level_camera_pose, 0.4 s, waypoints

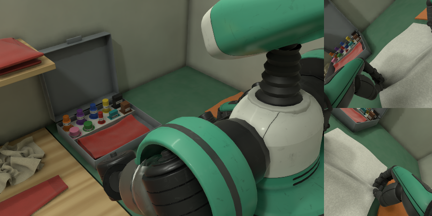R 249 773 997, -1 100 1, -72 -1 69, 0, tips 17 42 121, 23 57 125, 5 54 123, -10 41 57, -21 41 52. L 88 772 860, -1 100 3, 60 3 -80, 0, tips 17 -36 123, 24 -49 125, 7 -47 122, -10 -41 58, -21 -40 52. Base. Camera 789, 0 56 83, 100 0 0
R562693499499600501428499569000t500500500i500500500m500500500r500500500l500500500 L522693465499600503560503420000t500500500i500500500m500500500r500500500l500500500 B500500500

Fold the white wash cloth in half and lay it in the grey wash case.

R563694499500600500428500569000t502523489i497480492m500488494r500502499l501499501 L522694465498600503560503420000t502469486i494519491m497511495r500500499l500499499
